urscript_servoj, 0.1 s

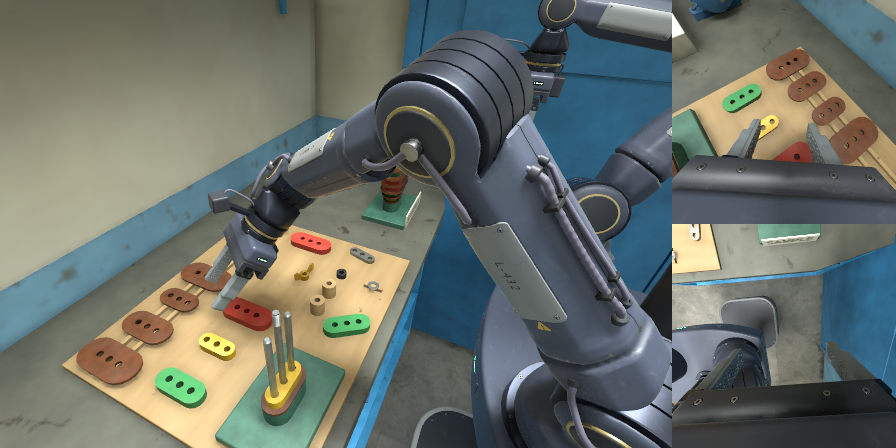R joints -3 -30 -3 113 -22 97 -2, 199 -321 288, 0 0 -100, 0 -100 0, 110. L joints -18 44 -2 87 -70 59 -73, 601 196 113, 41 50 -76, 77 -64 -1, 61. Torso joints 500. Base. Camera 250 502 534, 34 -76 -56, -91 -42 2
servoj([-0.0571, -0.5316, -0.0454, 1.9697, -0.3755, 1.7010, -0.0308]) # right
rq_move(0) # right
servoj([-0.3185, 0.7668, -0.0315, 1.5271, -1.2140, 1.0366, -1.2819]) # left
rq_move(115) # left
set_torso([0.500])
set_base([0.000, 0.000, 0.0000])

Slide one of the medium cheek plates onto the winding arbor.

servoj([-0.2450, 0.7529, -0.0181, 1.5444, -1.2714, 0.8840, -1.4074]) # left
